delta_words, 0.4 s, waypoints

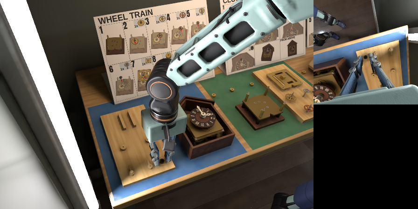R 26 609 390, 1 100 0, -93 1 -37, 24. Camera 1511, 1 72 70, 100 -2 0

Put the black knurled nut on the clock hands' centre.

R down 8 tipaway 0
